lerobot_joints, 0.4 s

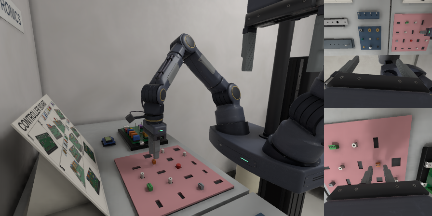R joints -13 49 8 89 -32 54 35, 503 -57 43, 0 0 -100, 10 -99 0, 31. L joints -11 4 -4 81 -20 98 4, 392 290 358, 0 0 -100, 0 -100 0, 110. Torso joints 530. Base. Camera 686 510 347, -35 -91 -21, -94 35 1
{"right_j1.pos": -13.2, "right_j2.pos": 49.0, "right_j3.pos": 8.3, "right_j4.pos": 88.6, "right_j5.pos": -31.6, "right_j6.pos": 53.9, "right_j7.pos": 34.6, "right_grip.pos": 28, "left_j1.pos": -10.7, "left_j2.pos": 3.6, "left_j3.pos": -4.0, "left_j4.pos": 80.7, "left_j5.pos": -19.8, "left_j6.pos": 97.7, "left_j7.pos": 4.4, "left_grip.pos": 100, "t1.pos": 530.0, "forward.pos": 0.0, "left.pos": 0.0, "turn_left.pos": 0.0}

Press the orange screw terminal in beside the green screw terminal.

{"right_j1.pos": -13.0, "right_j2.pos": 49.7, "right_j3.pos": 8.0, "right_j4.pos": 88.8, "right_j5.pos": -31.9, "right_j6.pos": 53.0, "right_j7.pos": 34.7, "right_grip.pos": 28, "left_j1.pos": -10.7, "left_j2.pos": 3.7, "left_j3.pos": -4.0, "left_j4.pos": 80.6, "left_j5.pos": -19.8, "left_j6.pos": 97.7, "left_j7.pos": 4.4, "left_grip.pos": 100, "t1.pos": 529.9, "forward.pos": 0.0, "left.pos": -0.1, "turn_left.pos": 0.0}
